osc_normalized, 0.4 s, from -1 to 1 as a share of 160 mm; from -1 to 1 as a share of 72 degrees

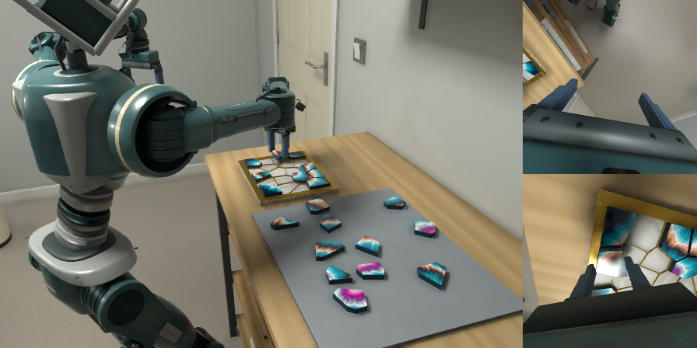R 591 -76 51, 0 0 -100, -15 -99 0, 52. L 354 254 258, 0 0 -100, -23 97 0, 110. Base. Camera -420 -891 619, 67 59 -45, 65 -76 -4

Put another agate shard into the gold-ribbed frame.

[0.000, 0.000, -0.078, -0.004, -0.005, 0.000, 0.11, 0.000, 0.000, 0.000, 0.000, 0.000, 0.000, -1.00, 0.000, 0.000, 0.000]
